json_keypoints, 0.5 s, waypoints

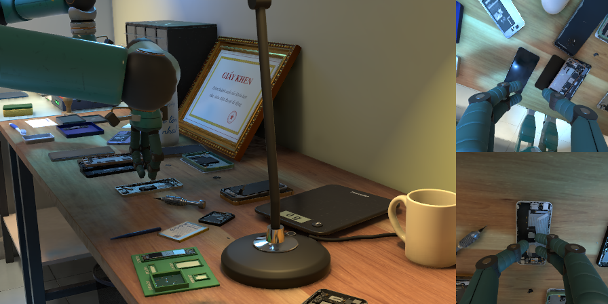R 472 -65 39, 0 0 -100, -10 100 0, 9, tips 0 -14 145, 12 12 146, -12 12 146. L 436 260 156, 0 0 -100, 35 -94 0, 32, tips 0 25 145, 12 -24 146, -12 -24 147. Base. Camera 76 -1256 391, 42 87 -25, 90 -44 -2
{"right": {"points": [471.4, -65.1, 159.4, 473.0, -79.5, 39.4, 470.3, -50.6, 39.4], "thumb": [0.0, -13.7, 145.0], "index": [11.5, 12.2, 146.3], "middle": [-11.5, 12.4, 146.2]}, "left": {"points": [436.2, 259.7, 276.0, 445.1, 235.4, 156.0, 427.0, 283.7, 156.0], "thumb": [0.0, 24.9, 145.3], "index": [11.5, -23.8, 146.4], "middle": [-11.5, -23.7, 146.8]}, "base": [0.0, 0.0, 0.000]}

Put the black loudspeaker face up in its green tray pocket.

{"right": {"points": [466.7, -66.2, 140.2, 468.6, -82.2, 20.2, 465.4, -50.0, 20.2], "thumb": [0.0, -15.5, 145.0], "index": [11.5, 13.9, 146.4], "middle": [-11.5, 13.8, 146.2]}, "left": {"points": [436.3, 259.7, 276.0, 445.1, 235.4, 156.0, 427.0, 283.8, 156.0], "thumb": [0.0, 25.0, 145.3], "index": [11.5, -23.7, 146.4], "middle": [-11.5, -23.5, 146.7]}}
